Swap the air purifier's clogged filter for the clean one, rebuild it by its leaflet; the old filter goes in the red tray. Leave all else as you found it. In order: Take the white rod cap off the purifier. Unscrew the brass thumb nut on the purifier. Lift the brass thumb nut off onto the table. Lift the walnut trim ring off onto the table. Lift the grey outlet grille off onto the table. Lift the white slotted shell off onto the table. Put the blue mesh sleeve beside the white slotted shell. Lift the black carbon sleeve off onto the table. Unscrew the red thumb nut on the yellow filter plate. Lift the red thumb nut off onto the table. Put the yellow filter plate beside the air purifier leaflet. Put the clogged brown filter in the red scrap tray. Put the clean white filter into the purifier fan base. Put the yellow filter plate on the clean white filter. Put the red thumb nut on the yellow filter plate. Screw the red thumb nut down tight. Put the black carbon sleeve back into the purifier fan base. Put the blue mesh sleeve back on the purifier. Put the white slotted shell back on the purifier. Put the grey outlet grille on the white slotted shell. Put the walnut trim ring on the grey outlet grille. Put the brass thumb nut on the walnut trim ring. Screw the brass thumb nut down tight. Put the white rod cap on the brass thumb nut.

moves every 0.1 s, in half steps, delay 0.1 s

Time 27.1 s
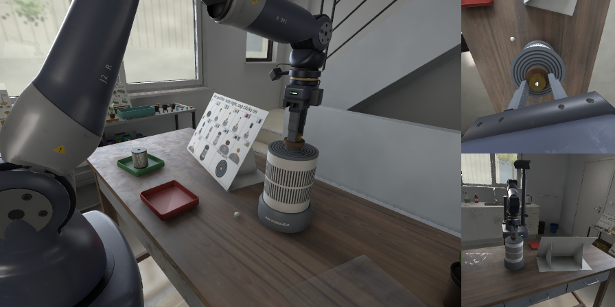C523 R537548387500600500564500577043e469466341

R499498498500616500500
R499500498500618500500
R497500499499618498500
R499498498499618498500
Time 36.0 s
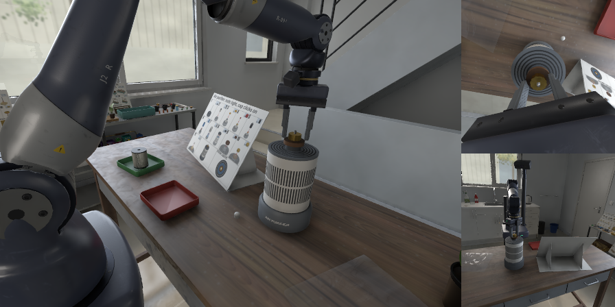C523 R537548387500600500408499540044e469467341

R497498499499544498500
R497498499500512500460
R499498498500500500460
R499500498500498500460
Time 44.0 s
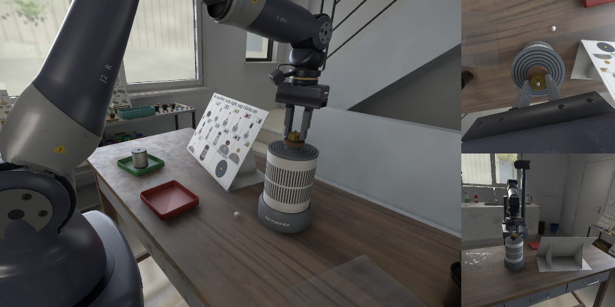C523 R537548387499600500425499566031e469467341

R499498498500402500500
R499498498500384500500
R499498496500382500500
R501498497500382500500
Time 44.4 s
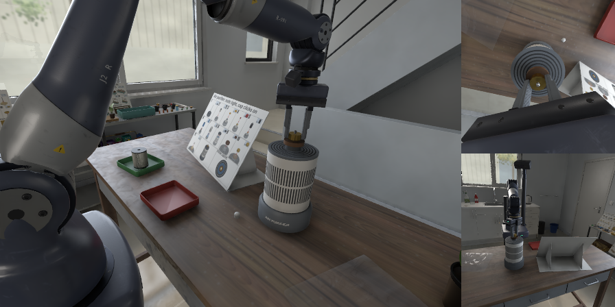C523 R537548387500600500401500513031e469467341

R501498497500382500500
R501498497500384500500
R501498497501382502500
R501498497501382502500
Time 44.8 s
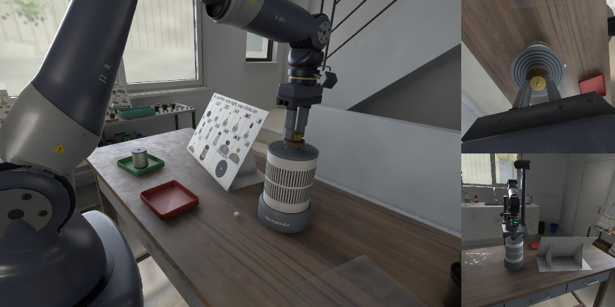C523 R536548387500600500426500432031e468466341

R501498497500382500500
R504498499500382500500
R502498499500382500500
R502498499500384500500
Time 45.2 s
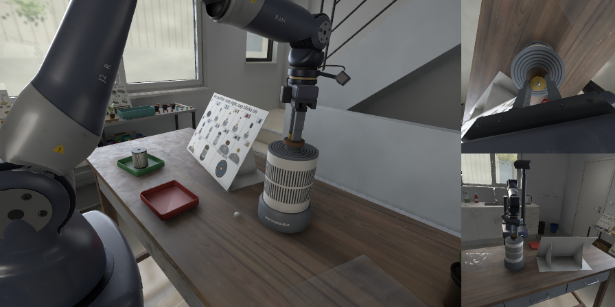C523 R537548387500600500507500400030e469466341

R499498498500382500500
R499498498500382500500
R499498498500380500500
R499498498500384500500
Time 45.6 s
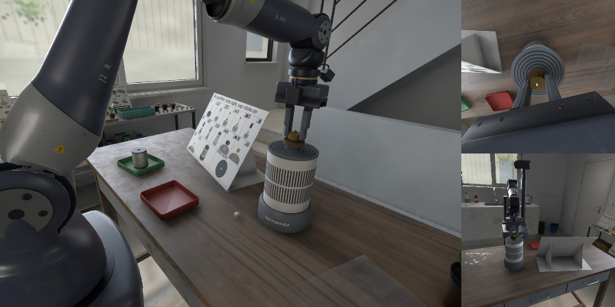C523 R537548387500600500582500442030e468466341

R501498497500384500500
R501498497501382502500
R501498497501382502500
R501498497500384500500
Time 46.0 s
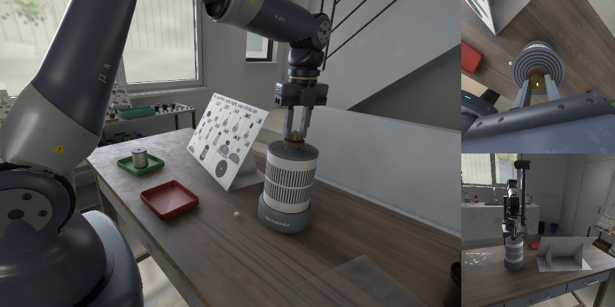C523 R537548387500600500596500527030e468466341

R502498499500382500500
R502498499498382501500
R502498499498382501500
R499498498501384502500
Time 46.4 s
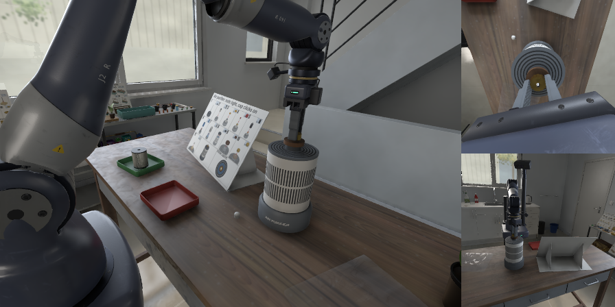C523 R537548387500600500530500595030e469466341

R499498498502392499500
R499494498500430500500
R500490500500474500500
R500492500
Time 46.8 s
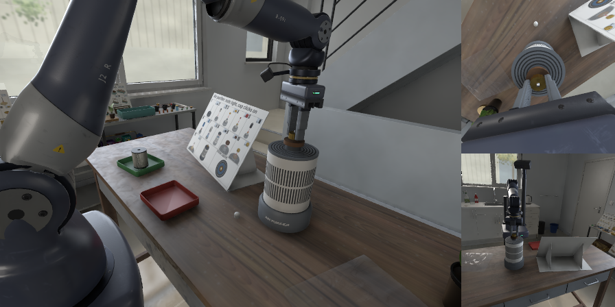C523 R537547387500600500469500595030e468466341

hold
hold
R499488498
R499476498
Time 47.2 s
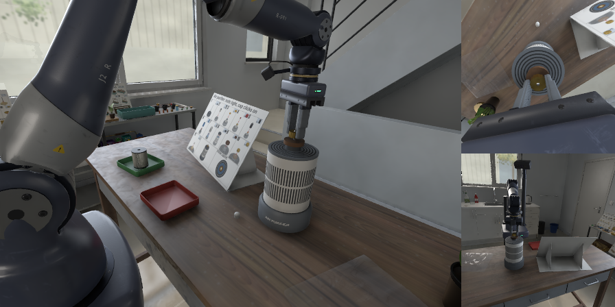C523 R537546387500600500467500594030e468466341

R499468498
R497466499
R482474496500504500500
R459486491500510500500
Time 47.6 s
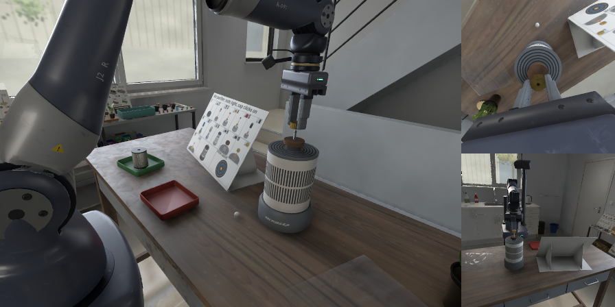C523 R536540387500600500468500595030e467465340

R435510489500524500500
R417532487500536500500
R412546486500542500500
R413554488500544500500
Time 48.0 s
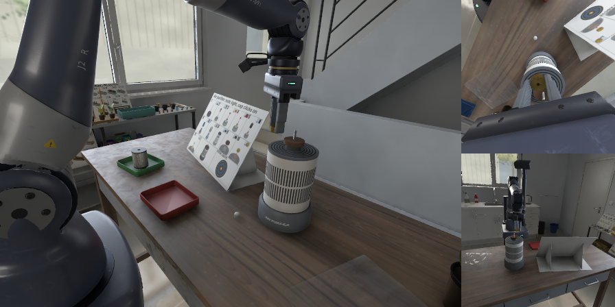C523 R522544385500600500487500599030e458460337

R421566494500544500500
R432574500500542500500
R447584506500542500500
R460590512500544500500
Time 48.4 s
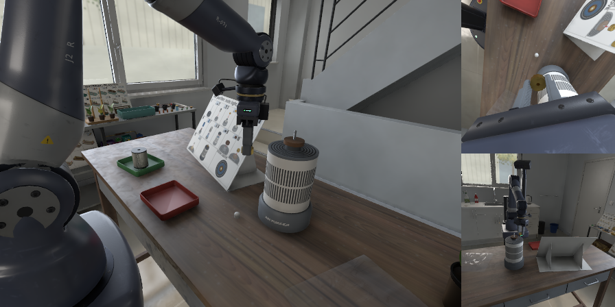C523 R505559385500600500520500598030e451457335

R472596518501544502500
R483596523502544499500
R490594531502544499500
R496592537500544500500
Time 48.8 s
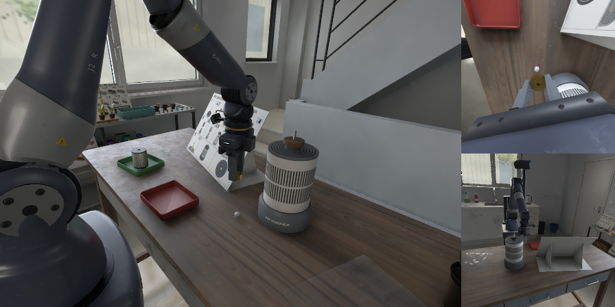C523 R500581389500600500552500586030e456462344

R507588544500544500500
R517584547502540499500
R515574535502528499500
R507562519500514500500
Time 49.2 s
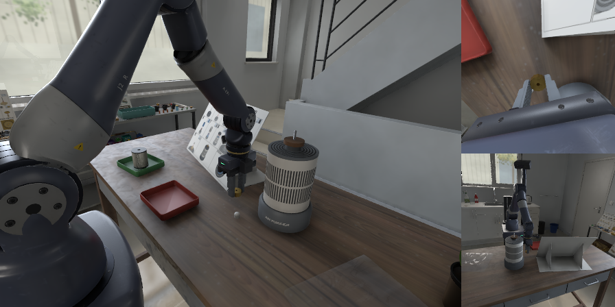C523 R502600399500600500575500566030e466473358

R502542506502506499500
R500524500
R499510498500500500500
R499502498
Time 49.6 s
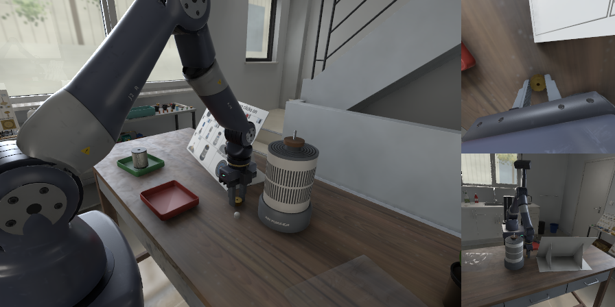C523 R502609400500600500578500563030e470480363

hold
hold
R499500498500500500518
hold
hold
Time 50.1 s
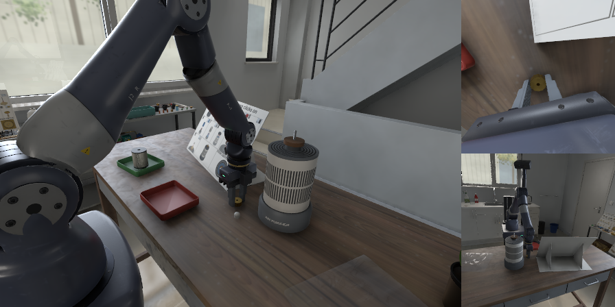C523 R502609400500600500578500563036e470480364

hold
hold
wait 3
R499476498
R499450496500502500520
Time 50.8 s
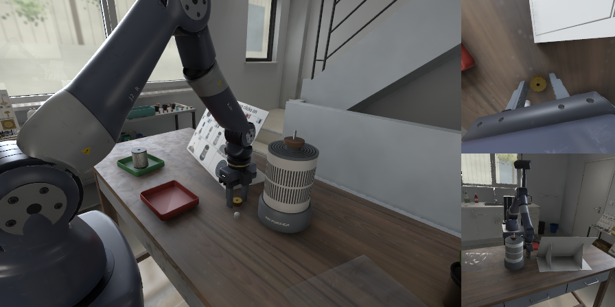C523 R502609400500600500578500563048e471480364

R492426488500518500500
R485414482500536500500
R479406478500548500500
R476406473500554500500
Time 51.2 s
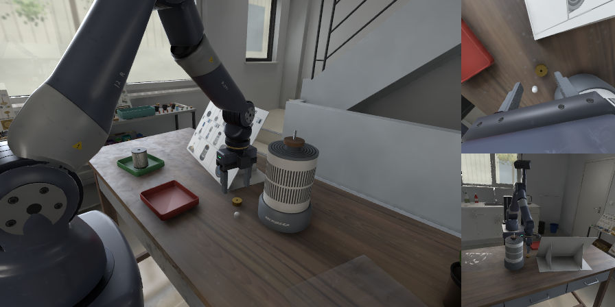C523 R500589397500600500590500543068e462468353

R483406470500556500500
R493404468500558500500
R507406466500558500500
R520408466498558501500
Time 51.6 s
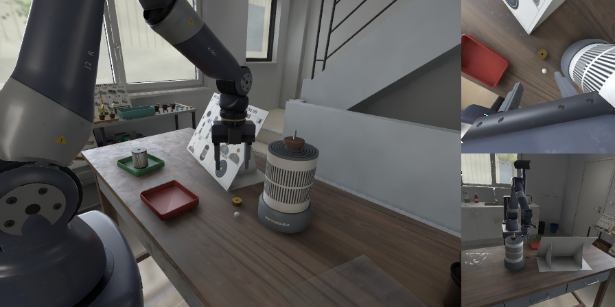C523 R498571392500600501600500506068e454461343

R533412467498556501500
R544416470500556500500
R559426475500556500500
R572436483500558500500
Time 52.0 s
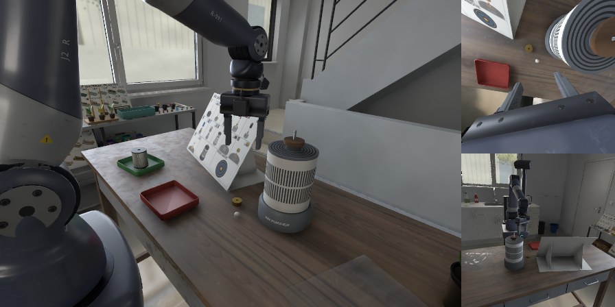C523 R506552385500600500593500464068e449456334

R585450495498558501500
R593464505498556501500
R591476512499552498500
R583482513499546498500
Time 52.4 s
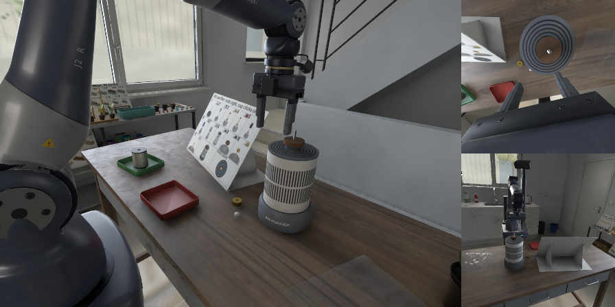C523 R524542385499600500570500428068e457459336

R562490508500530500500
R539496503
R518496502
R504498501
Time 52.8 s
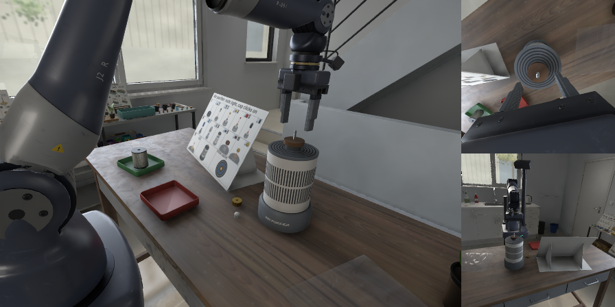C523 R537540387499600500555500417068e467465340

hold
hold
R499498498
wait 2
R499518498
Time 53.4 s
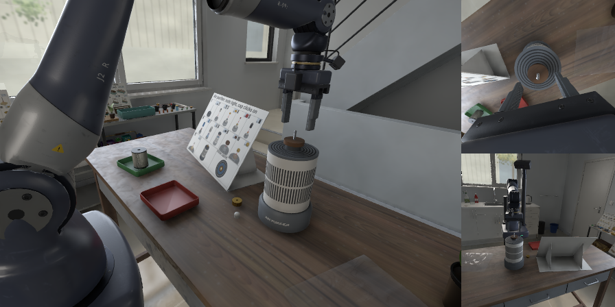C523 R537540387500600500556500417068e468466341

R499536498
R499542498
R499538498
R499530498
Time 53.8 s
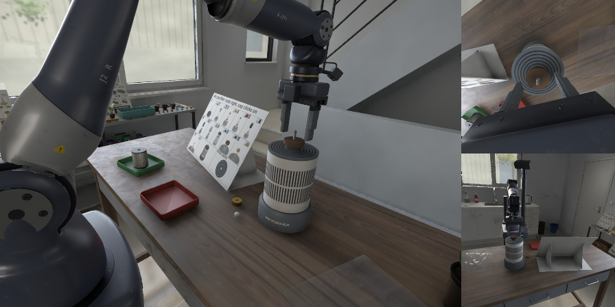C523 R537548387500600500556500417068e469466341

R497520499
R497508499
hold
R499498498
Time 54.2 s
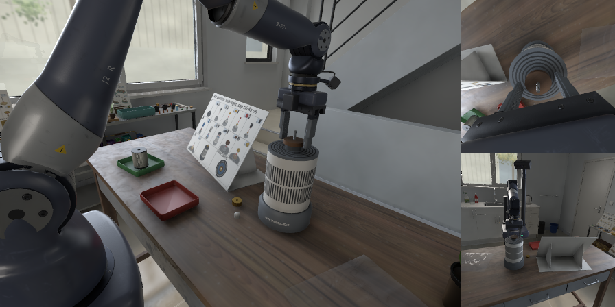C523 R537551387500600500556500417068e470467342

R499498498500500500460
R499500498500500500460
R499500498500500500460
R499498498500500500460
R499498498502500499490
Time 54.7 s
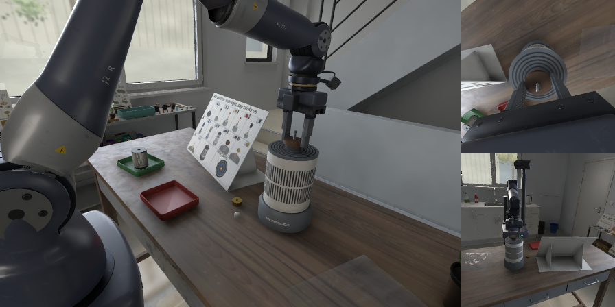C523 R537552387500600500556500417051e470467342

R499498498502500499490
R497498499500500500490
hold
hold
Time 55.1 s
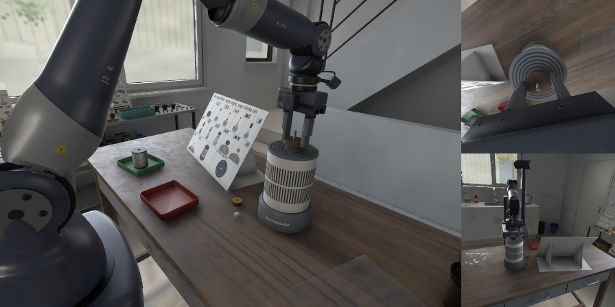C523 R537551387500600500556500417050e470467342

hold
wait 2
R499488498
R499478498
R499468498
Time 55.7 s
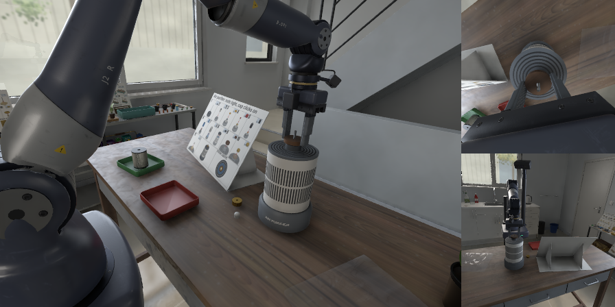C523 R537550387500600500556500417050e469467342

R499464498
R499460496
R502458495
R517464488
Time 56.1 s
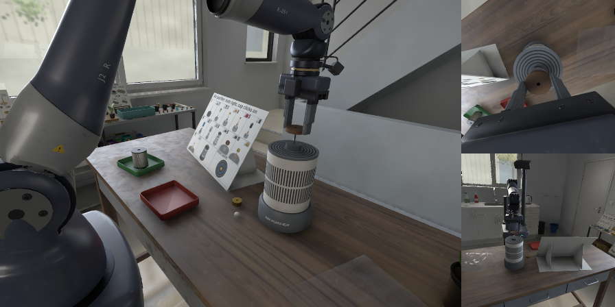C523 R537542387500600500556500417050e468466341

R535476479
R558500467
R575522459
R580542455
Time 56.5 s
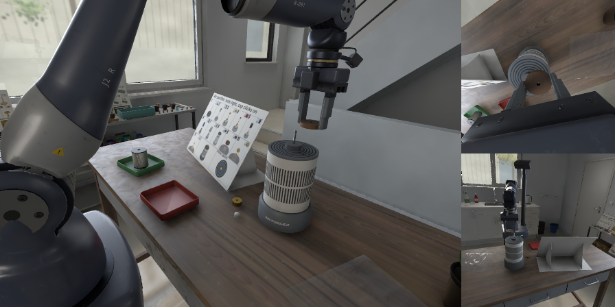C523 R547540382499600500556500417050e472468340

R576554456
R569566461
R560576466
R551582471
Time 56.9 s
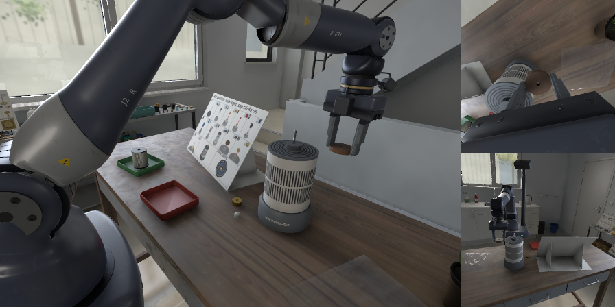C523 R563553373499600500556501417050e485477340

R546586473
R537590479
R526596484
R512600492
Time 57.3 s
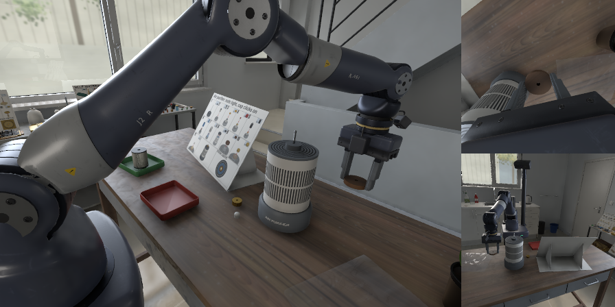C523 R572572368499600500556500417050e495488339

R499600496
R490598501
R486598503
R491584503
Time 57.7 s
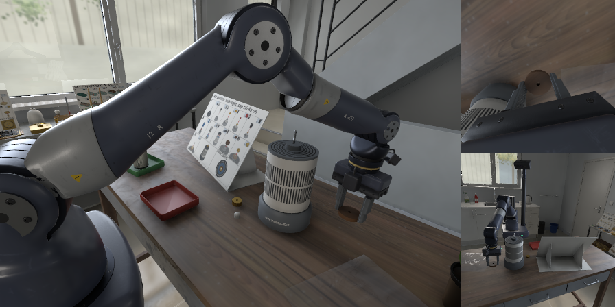C523 R572595368499600500556500417050e501497341

R494566502
R496546499
R497528499
hold
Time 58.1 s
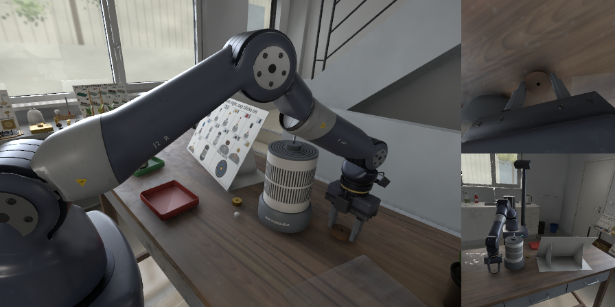C523 R571609368500600500556500417050e504504343

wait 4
R498498501
hold
hold
hold
R499498498500500500518
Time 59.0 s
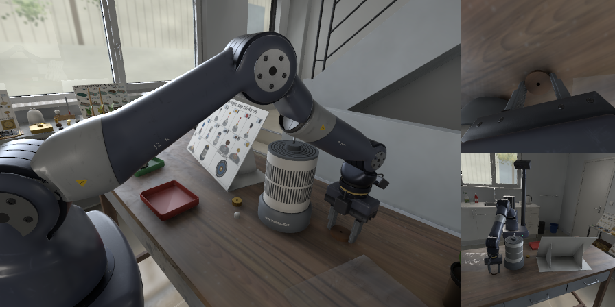C523 R571609368500600500556500417050e504504343

hold
hold
hold
hold
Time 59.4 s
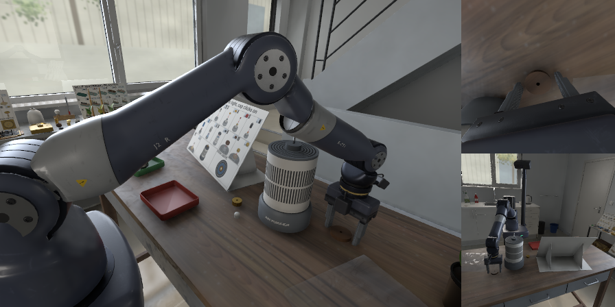C523 R571609368500600500556500417068e504504343

hold
R498474501500500500489
R501444502
R508418510
R515404518
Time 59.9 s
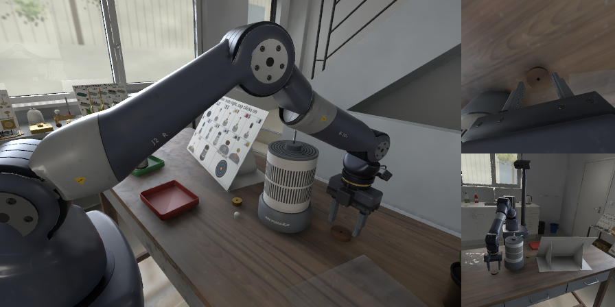C523 R572601369500600500556500417057e503501342

R511398530
R499398539
R489402546
R483402548
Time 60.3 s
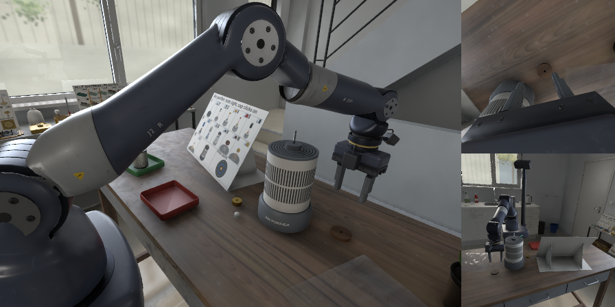C523 R573579376500600500556500417057e499496344

R474406547
R467406545
R454410539
R440416529
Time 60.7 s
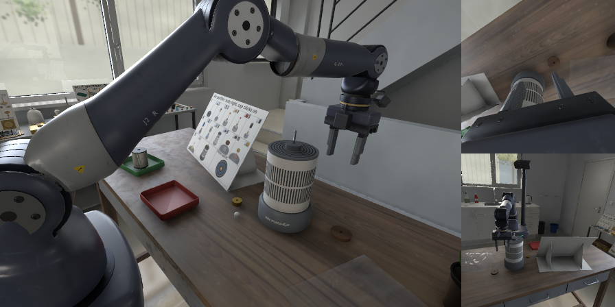C523 R567559387500600500556500417057e494491347

R422430513
R411442500500500500500
R406454491
R411466487
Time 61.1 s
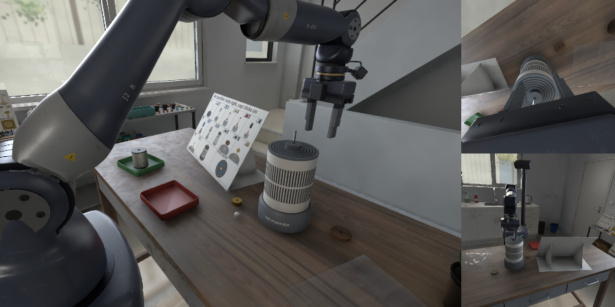C523 R550544389500600500556500417057e480476346

R431476486
R454484489
R477492495
R493498498
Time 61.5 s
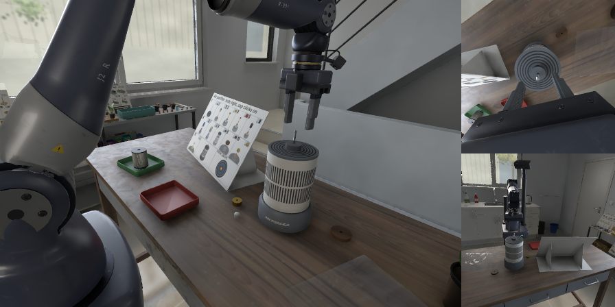C523 R537540387500600500556500417057e467465341

hold
hold
hold
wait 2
R499520498
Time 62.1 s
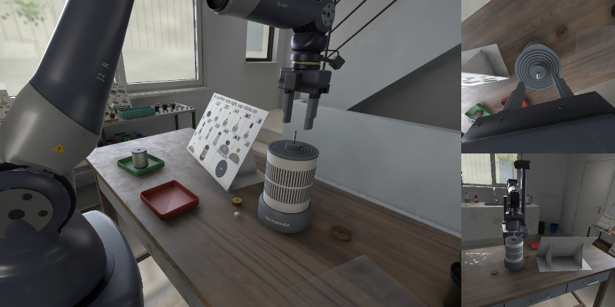C523 R537540387500600500556500417057e468466341

R499544498
R499554498
R497552499
R497542499
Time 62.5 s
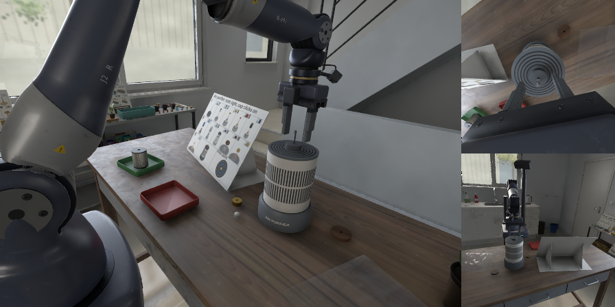C523 R537551387500600500556500417057e469467342

R499526498
R499510498
hold
hold
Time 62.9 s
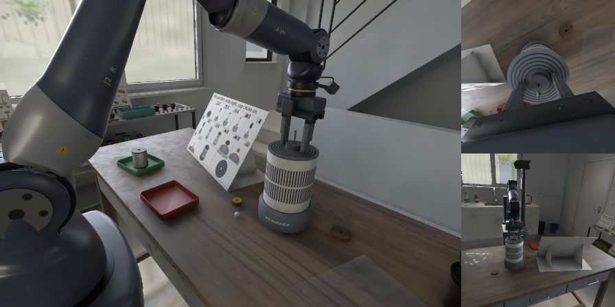C523 R537554387500600500556500417057e470468342

R499498498500500500460
R499498498500500500460
R499498498500500500460
R499498498500500500460
R497498499502500499490
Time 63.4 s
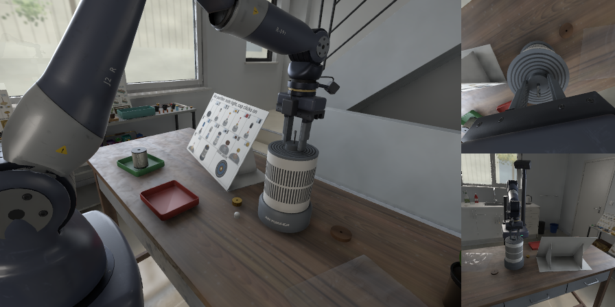C523 R537554387500600500556500417039e470468343

R497498499502500499490
R499500498500500500490
R499500498
hold
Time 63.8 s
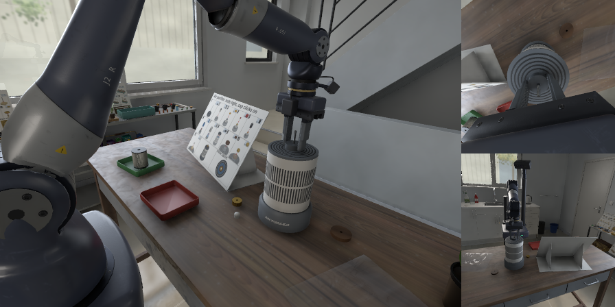C523 R537554387500600500556500417039e470468342

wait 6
R499500496
hold
hold
hold
R499490498
R499476498
